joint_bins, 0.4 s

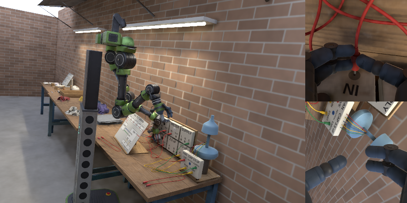R joints 59 -4 140 0 -105 -91, 360 -507 419, 75 1 -66, 48 69 55, 25, tips 0 -21 130, 12 20 131, -12 20 131. L joints -34 23 47 -25 -88 -40, 505 -20 49, 13 -15 -98, -14 98 -17, 2, tips 0 9 126, 12 -10 132, -12 -11 131. Torso joints 822. Base. Camera -336 -1843 808, 38 91 -19, 93 -36 13

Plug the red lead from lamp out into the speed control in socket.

128 128 128 128 128 128 50 128 128 128 128 128 128 128 128 128 132 136 115 127 134 127 0 128 128 128 128 128 128 128 128 128 128 128 128 128
